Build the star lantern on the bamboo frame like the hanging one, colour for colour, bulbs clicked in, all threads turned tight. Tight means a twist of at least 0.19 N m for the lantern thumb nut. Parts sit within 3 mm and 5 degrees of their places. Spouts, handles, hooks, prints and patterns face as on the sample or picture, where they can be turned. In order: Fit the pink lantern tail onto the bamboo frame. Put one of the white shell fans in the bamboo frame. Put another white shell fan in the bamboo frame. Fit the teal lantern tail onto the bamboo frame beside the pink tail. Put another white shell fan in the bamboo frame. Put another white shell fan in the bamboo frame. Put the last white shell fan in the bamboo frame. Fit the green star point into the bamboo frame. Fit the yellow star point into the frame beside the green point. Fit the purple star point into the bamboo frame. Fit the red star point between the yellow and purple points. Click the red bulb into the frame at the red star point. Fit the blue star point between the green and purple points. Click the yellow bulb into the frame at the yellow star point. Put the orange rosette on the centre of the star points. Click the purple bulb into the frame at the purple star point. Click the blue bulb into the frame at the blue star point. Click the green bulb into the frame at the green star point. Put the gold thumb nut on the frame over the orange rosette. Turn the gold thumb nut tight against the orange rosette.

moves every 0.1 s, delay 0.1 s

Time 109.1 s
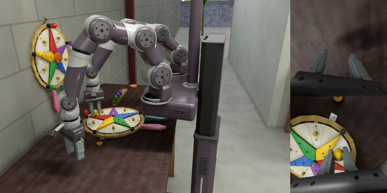C523 R433636525500600501409501459024e480533541 L430641443500600500425500566058e461522457

R499521487
R501513498
hold
hold
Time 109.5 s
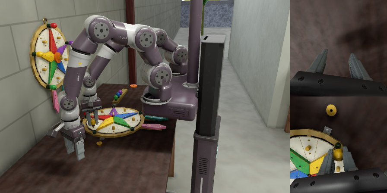C523 R431644514500600501409501458024e478541536 L430641443500600500425500566058e461522457

R501500500500499500500
hold
hold
hold
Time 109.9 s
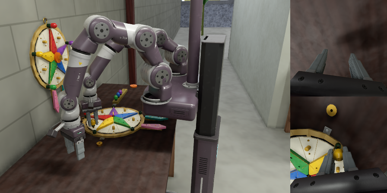C523 R431644514500600501409500458024e478541536 L430641443500600500425500566058e461522457

hold
R502498502 L502498501
R503498503 L502498502
hold
hold
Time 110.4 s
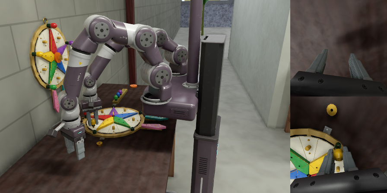C523 R431644515500600500409500458024e478540537 L430641443500600500425500566058e461522457

hold
R501505500
R501511500
R501513501
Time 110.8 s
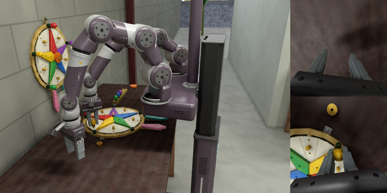C523 R431645515500600501409500458024e478541536 L430641444500600500425500566058e461522457

R501511501499500501500
R501510501 L502499501
R501509501
R501506500
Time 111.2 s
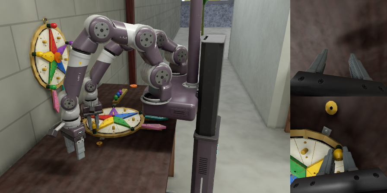C523 R431650515500600500409500458024e477545536 L430641444500600500425500566058e461522457

hold
hold
R501507501
R501511501
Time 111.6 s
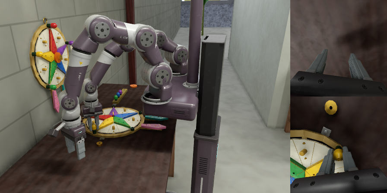C523 R431651515500600500409500458024e476546536 L430641444500600500425500566058e461522457

R501515501
R501519501
R502521501
R501519501
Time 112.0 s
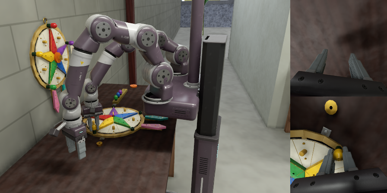C523 R431652515499600500409499458024e476547536 L431640444500600500425500566058e461522457

R501512501
R501505501
R501503501
hold
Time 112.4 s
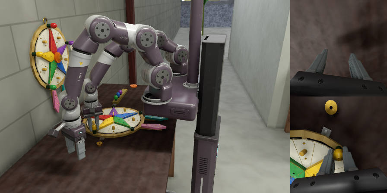C523 R431652515500600500409500458024e476546536 L431641444500600500425500566058e461522457

hold
hold
R501500501
R501498501
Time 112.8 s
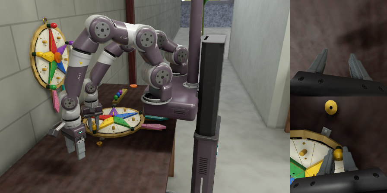C523 R431652515500600500409500458024e476546536 L430641444500600500425500566058e461522457

hold
R501497501
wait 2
R501497501500500500514
hold
